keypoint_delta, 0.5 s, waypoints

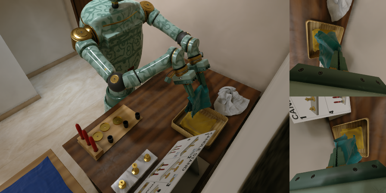R 216 641 628, 42 82 -38, -60 57 56, 2. L 290 642 709, 36 82 -45, 61 -57 -55, 2. Base. Camera 897, -2 72 69, 100 2 0

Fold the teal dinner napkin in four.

R499500500503497499498502504 L500500500500500500500500500 B500500500
